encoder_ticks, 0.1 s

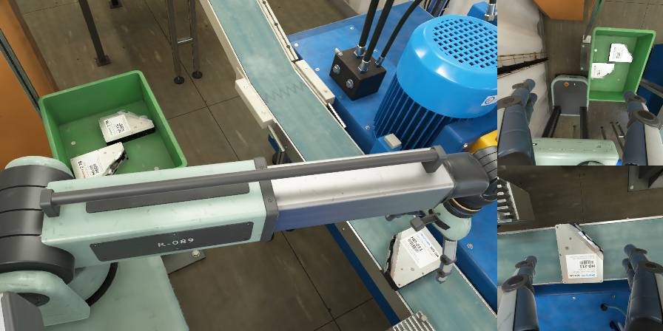R joints 106 88 236 -3 -94 -103, -137 -775 815, -2 11 -99, 100 -5 -3, 126, tips 0 -75 146, 12 73 147, -12 73 147. L joints -29 113 177 0 -113 119, 531 -97 1065, 0 0 -100, 0 -100 0, 126, tips 0 75 145, 12 -74 147, -12 -74 147. Torso joints 569. Camera -241 -299 1523, 49 -29 -82, -45 -89 5
3254,3052,236,2014,983,874,126,0,-75,146,12,73,147,-12,73,147,1719,3331,177,2048,764,3400,126,0,75,145,12,-74,147,-12,-74,147,569

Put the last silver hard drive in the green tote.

3248,3030,252,2010,1007,875,121,0,-72,146,12,70,147,-12,70,147,1719,3331,177,2048,764,3401,126,0,75,145,12,-74,147,-12,-74,147,569
